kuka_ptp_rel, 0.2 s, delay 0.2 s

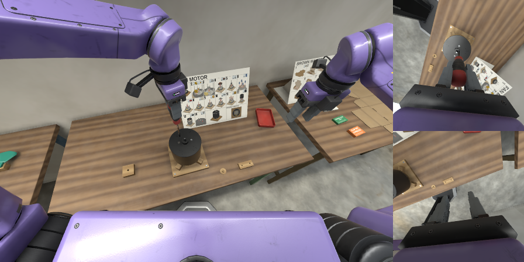R joints 111 79 91 118 52 138 -15, 406 -339 362, -1 0 -100, 7 -100 0, 46. L joints 158 17 44 108 128 82 147, 409 71 385, -1 -1 -100, 87 50 -1, 29. Torso joints 837. Base. Head 0 57. Camera 120 0 719, 54 0 -84, 0 -100 0

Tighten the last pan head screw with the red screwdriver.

R: PTP_REL {A1 0.01, A2 0.10, A3 0.01, A4 0.06, A5 0.00, A6 0.00, A7 -0.03}
L: PTP_REL {A1 -0.41, A2 -0.20, A3 -0.38, A4 0.63, A5 0.29, A6 -1.37, A7 2.46}
L: GRIP(0.0)
